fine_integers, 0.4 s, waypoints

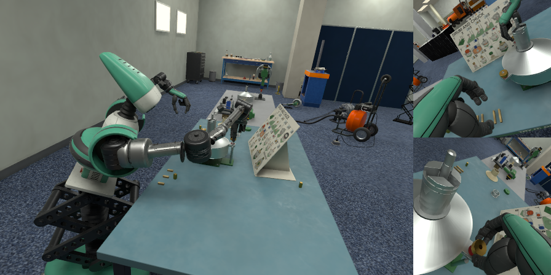R 650 27 145, -2 0 -100, 30 95 0, 22, tips 15 28 124, 24 65 125, 6 64 125, -10 43 56, -22 42 51. L 414 301 201, 12 -13 -98, -97 20 -14, 36, tips 15 -21 124, 23 -72 125, 6 -72 125, -10 -40 66, -21 -39 60. Base. Camera 218 -1064 598, 24 90 -37, 97 -22 8
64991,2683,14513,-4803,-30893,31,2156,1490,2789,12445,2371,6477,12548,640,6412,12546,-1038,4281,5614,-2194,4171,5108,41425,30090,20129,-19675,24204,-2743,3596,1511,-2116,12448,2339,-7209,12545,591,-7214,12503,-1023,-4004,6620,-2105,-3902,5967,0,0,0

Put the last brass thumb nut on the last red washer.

64972,2695,13672,-4804,-30892,25,766,1671,4272,12053,2248,5559,12266,621,5826,12280,-1052,4312,5599,-2154,4169,5111,41413,30070,20138,-19673,24204,-2742,3653,1495,-2116,12450,2341,-7203,12547,598,-7276,12511,-1027,-4002,6631,-2126,-3908,5897,7,-19,-5
